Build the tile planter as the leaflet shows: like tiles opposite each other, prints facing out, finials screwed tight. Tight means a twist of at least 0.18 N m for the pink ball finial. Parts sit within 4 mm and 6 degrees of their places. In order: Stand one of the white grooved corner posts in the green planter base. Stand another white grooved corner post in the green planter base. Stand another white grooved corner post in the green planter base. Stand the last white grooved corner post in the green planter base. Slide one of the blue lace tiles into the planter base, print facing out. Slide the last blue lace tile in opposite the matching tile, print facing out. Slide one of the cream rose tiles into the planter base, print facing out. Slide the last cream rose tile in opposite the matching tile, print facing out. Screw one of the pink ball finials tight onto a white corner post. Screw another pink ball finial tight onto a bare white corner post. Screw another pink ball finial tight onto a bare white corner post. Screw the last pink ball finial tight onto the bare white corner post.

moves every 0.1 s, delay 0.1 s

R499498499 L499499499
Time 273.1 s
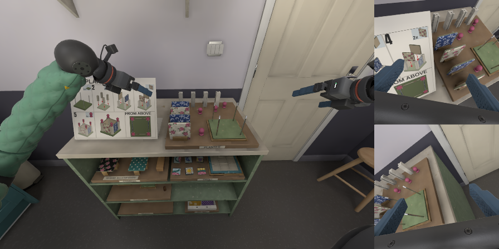C537 R614556363484558580594534494110e689603248 L456555379541566562584498446110e345598304

B497497500
B489491500
B478482500
B468473501
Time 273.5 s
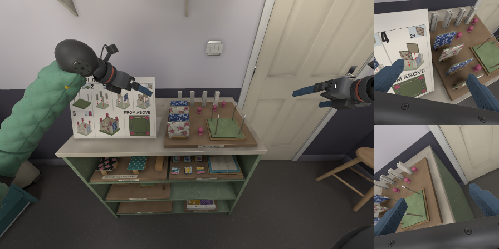C538 R615556362485559579594533493110e691603246 L456556379542566562584497446110e347598303

R504498495 B461468501
B455464500
B455463500
B457464501
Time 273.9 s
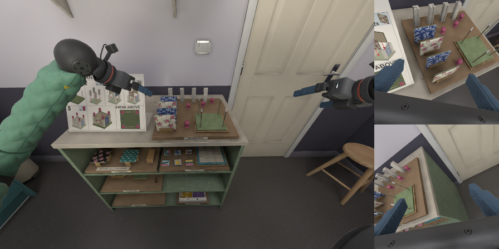C537 R614556362484558580594534494110e689603248 L456555379541566562584498446110e345598305

B462469500
B469475500
B477481500
B489491500
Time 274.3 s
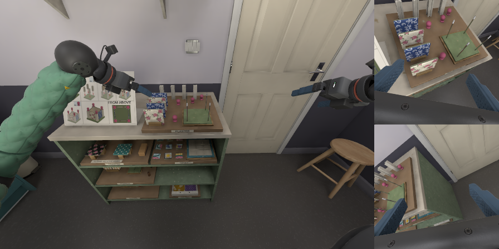C537 R613556363484558580594534494110e688602250 L455555380541566562584498446110e343599305

hold
hold
hold
hold
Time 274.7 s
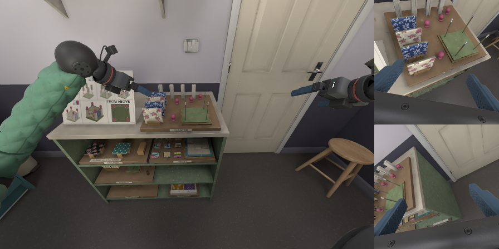C537 R614556363485559579594533494110e690602248 L455556380542566562584498446110e345598303

hold
hold
hold
hold
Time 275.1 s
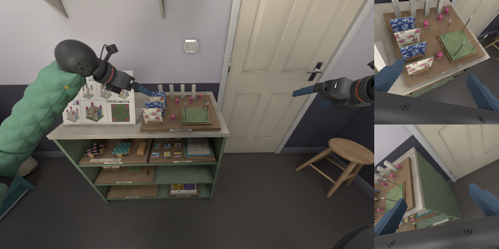C537 R614556363484558580594534494110e689603248 L455555379541566562584498446110e345598304

hold
hold
R500496498 L500496498
R500491498e501490501 L500491498e502494501
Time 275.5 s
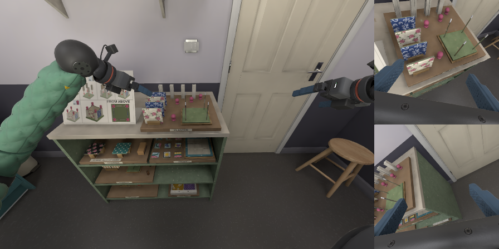C537 R614556363484558580594534494110e689603248 L456555379541566562584498446110e345598304

R499485499e501483501 L499485499e501487500
R499478499e501477502 L498479499e501482501
R499474498e502475504 L499475498e502480503
R499474498e502475504 L499474499e503479504
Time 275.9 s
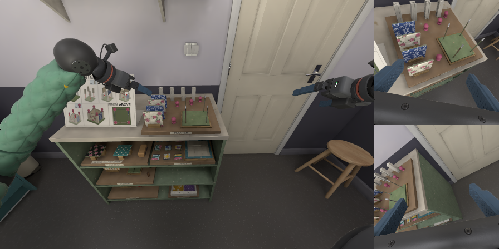C537 R614554363484558580594534494110e689602248 L456554379541566562584498446110e345597305

R499479499e501478502 L499479499e502482502
R499480499e501479501 L500481499e502483501
R499479499e501478501 L500479498e502482501
R499478498e501478501 L499478498e501481501
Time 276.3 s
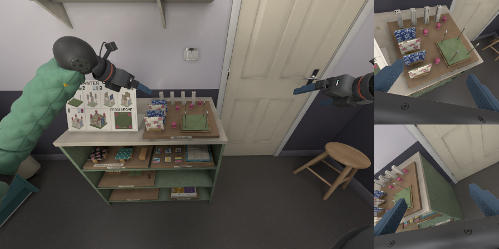C537 R614554363484558580594534494110e690601249 L456553379541566562584498446110e345597305

R499479498e500479501 L499480498e501482500
R499478498e501477501 L499479499e502482501
R499478499e501477501 L499478499e502481501
R500478499e501477501 L499478498e501480501
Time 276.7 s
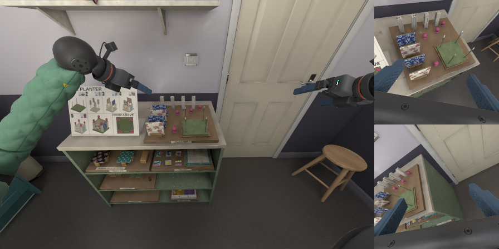C537 R614554363484558580594534494110e689603249 L456553379541566562584498446110e345598305

R500478499e501477501 L499479498e501481501
R499479498e501477501 L499479499e502482501
R499480498e501479500 L499481499e502483501
R499482499e500480499 L499483499e501484499
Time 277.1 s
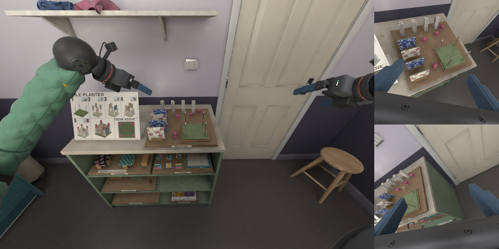C537 R614554362484558580594534494110e689602248 L456553379541566562584498446110e345597305

R499489499e500485498 L499489498e501490498
R499495498
hold
hold
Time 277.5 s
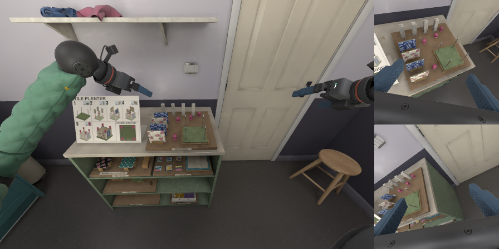C537 R614556363484558580594534494110e689603247 L456555379541566562584498446110e345598304

hold
hold
hold
hold
R499497500
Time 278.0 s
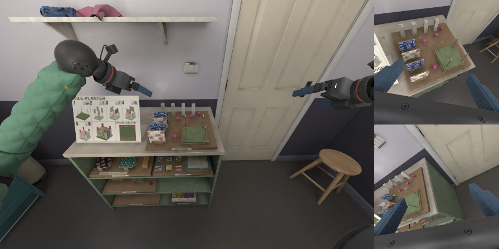C537 R614556362484558580594534494110e689603247 L456555379541566562584498446110e345598304

R499497503501501501500
R499497504502501502500
R499497505502501503500
R499496507502501503500e499501508
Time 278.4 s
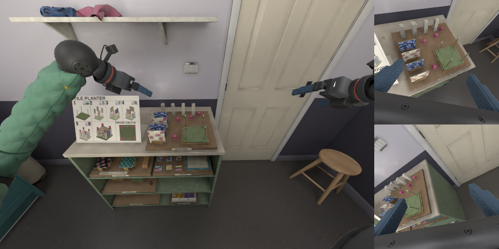C537 R614555365484556581593537493110e689603248 L456555379541566562584498446110e345598304

R499496509502502503500e500501509
R499496510503502504500e499500508
R498495512504502505500e499500508
R499495513504503505500e499500509
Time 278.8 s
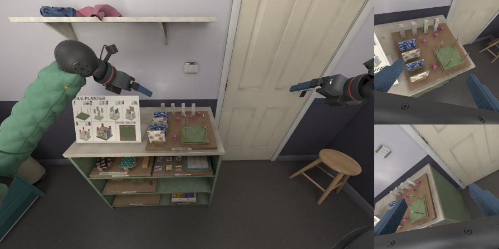C537 R614554370483552584590543492110e688604251 L456555379541566562584498446110e345598304

R499494514504503505500e500499510
R498494516504503506500e499500512
R498494517505502506500e499500510
R498494518505503507500e499500511
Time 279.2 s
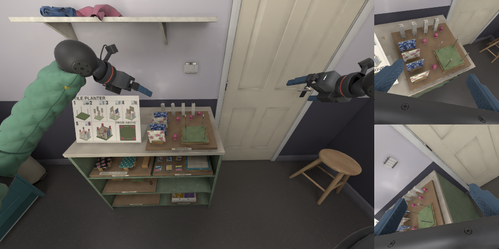C537 R613553378482545587586551491110e688605255 L456555379541566562584498446110e345598304

R498494519505503507500e498501513
R497493521506503507500e498501514
R497493522506503508500e498500514
R496493521506502508500e498500514
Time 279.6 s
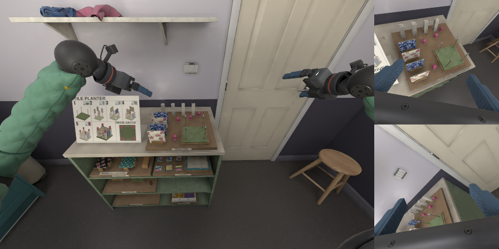C537 R613551388482536591579561491110e686607260 L456555379541566562584498446110e345598303

R495492522506502508500e498500516
R495492523507502508500e498500516
R495492524507502508500e498499516
R494493524507501508500e497499517
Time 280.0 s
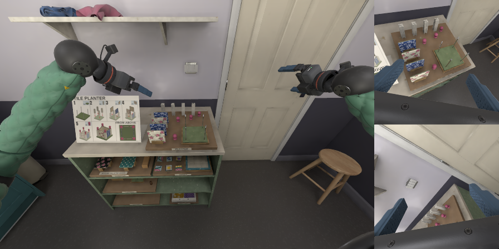C537 R611548399481525595570571496110e685608267 L456555379541566562584498446110e345598303

R492492524507501508500e498499517
R490493524508500508500
R490493523508500508500
R489493523507499508500e497497519
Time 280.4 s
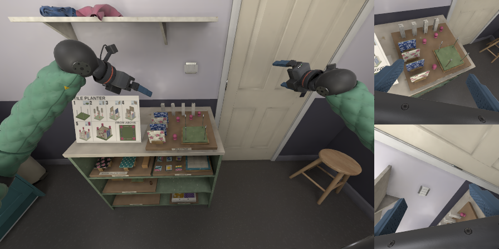C537 R607546410479512597561580504110e683608274 L456555379541566562584498446110e345598303

R488493523507498508500e497494519
R486493523508498507500e497495519
R485494522508497507500e496496519
R483495521507496507500e495496521
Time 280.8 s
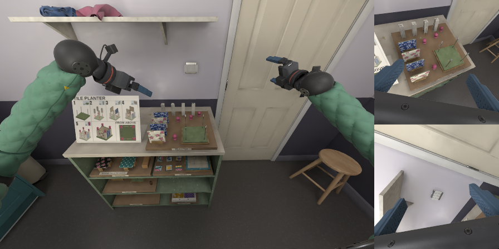C537 R601544421475498597551585515110e682606281 L456555379541566562584498446110e345598303

R482496519507496506500e495497520
R480496518507495505500e495495521
R479497517506494504500e495494521
R478498517506493504500e494495521
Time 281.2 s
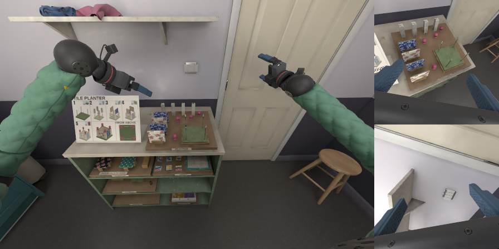C537 R593543430468487594542587526110e680604289 L456555378541566562584498446110e345598303

R476499516507492504500e492497522
R474499514508492504500e490500523
R471499512508490504500e487506524
R465500510508488504500e484509526
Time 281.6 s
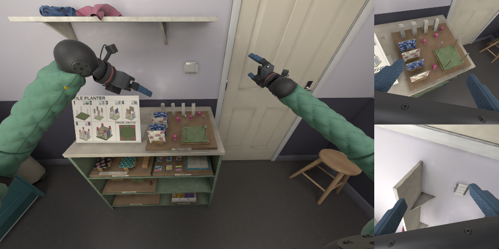C537 R580543438456472585530585543110e677604297 L456555378541566562584498446110e345598303

R459503508508487503500e481511528
R453505506508485501500e479510530
R449509504506484499500
R447513501504483496500
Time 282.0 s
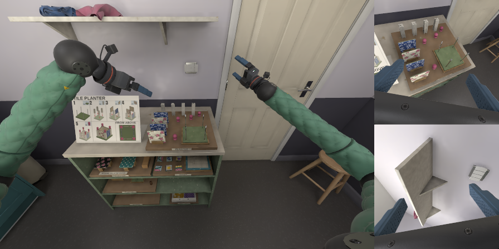C537 R561547441440464572519581556110e669608309 L456555378541566562584498446110e345598303

R445517499502482494500e479502531
R442521498500482492500e477500533
R440527498499483489500e475500533
R440530496498483487500e474499533
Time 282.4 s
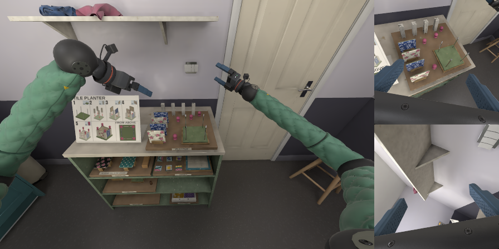C537 R536557441420472553513578561110e660608321 L456555378541566562584498446110e345598303

R441532495497484486500e472499533
R444533495496486484500e470500533
R448533495496488483500e469500531
R451534496496490483500e468500530
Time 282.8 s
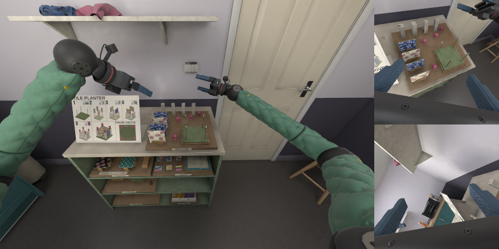C537 R512572440406494534517578560110e649607333 L456555378541566562584498446110e345598303

R456533498496492482500e468499529
R458534498495494481500e467498529
R463533501495496481500e468496527
R467532503496498480500e467494526
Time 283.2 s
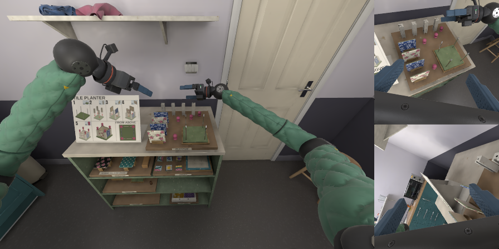C538 R494588440406523524533575557110e637605344 L456555378541566562584498446110e346597303

R471531504496500480500e467493525
R475529506497502480500e468492524
R479526509498504480500e468492523
R483522510499506481500e468491522
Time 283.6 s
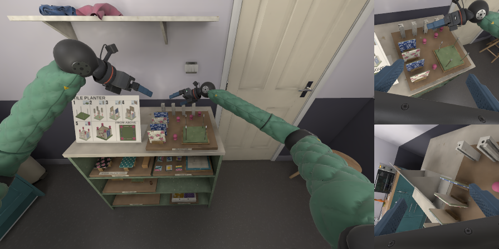C538 R482602443417551525555565553110e626601354 L456555378541566562584498446110e346597303

R487519512499507482500e469490520
R490516513500508482500e469489519
R491512514502509483500e469489518
R494509514503510485500
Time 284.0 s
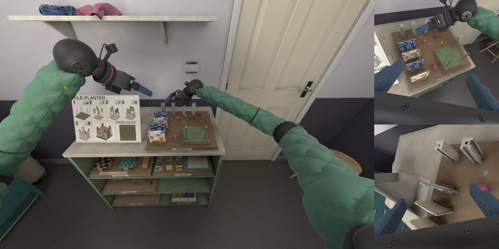C538 R477610449437570534576547545110e615596361 L456555378541566562584498446110e346597303

R496505514503511486500
R498501515504511487500
R499499514505510488500
R500496513505510489500
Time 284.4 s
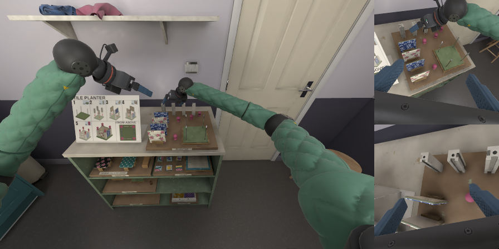C538 R476612456459578547590528533110e606590367 L456555378541566562584498446110e346597303

R501493513505511490500
R500492512506511491500
R501491511506510493500
R501490510506509494500
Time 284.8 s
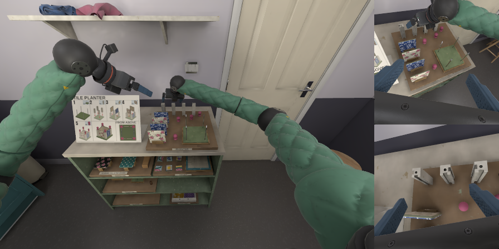C538 R476609463480578559598512518110e599585370 L456555377541566562584498446110e346597303

R502489509506508495500
R502488508506507495500
R501490506505506496500
R501490505505506497500
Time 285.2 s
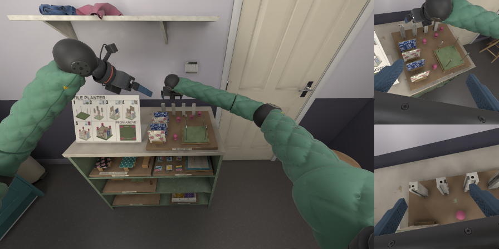C538 R476605466490574566599504510110e594581372 L456555377541566562584498446110e346597303

R502490504505505497500
R501492503504504498500
R501494502503503499500
R501495501502502499500
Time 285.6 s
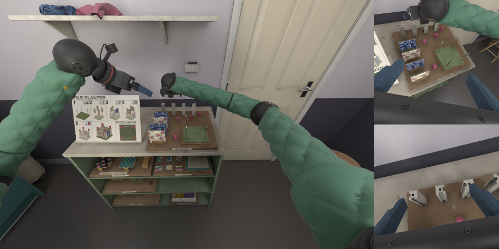C538 R477602468498570571600501503110e591579373 L456555377541566562584498446110e346597303

hold
hold
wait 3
R502497498
R503496498
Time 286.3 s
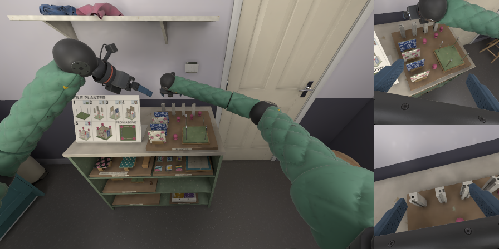C538 R477602469498570572600500502110e591579373 L456555377541566562584498446110e346597303

hold
hold
R501500499500500500460
R501508501500500500460
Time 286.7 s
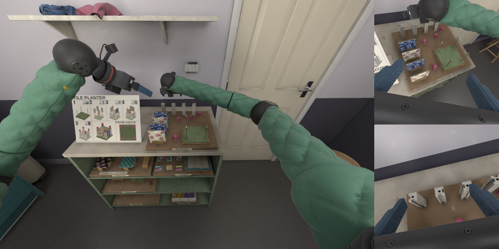C538 R477601468498570572600500502110e591579373 L456555377541566562584498446110e346597303

R501517503500500500460e492509500
R501530505500500500460e492513499
R501539508
R501544512
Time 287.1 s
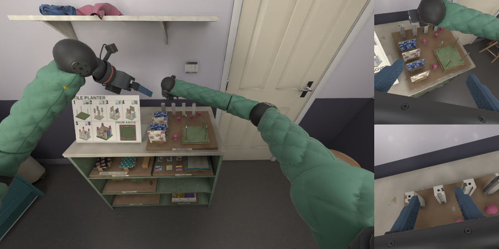C538 R477612471498570572600500502054e590584373 L456555377541566562584498446110e346597303

R500538515
R501530517
R501521517
R501513513
